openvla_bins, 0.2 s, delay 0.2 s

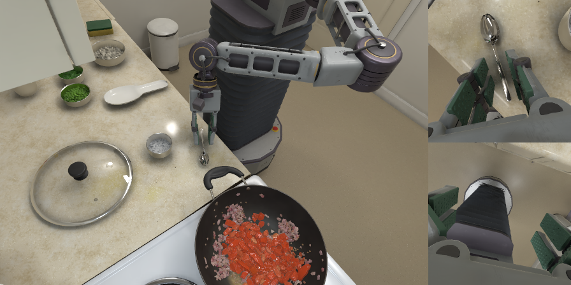R -85 -552 803, -8 59 80, -58 -68 44, 112. L -31 -20 774, -4 87 49, -99 2 -12, 30. Camera 637, 8 -59 -80

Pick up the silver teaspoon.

128 128 128 128 128 128 255 128 128 128 128 128 128 13
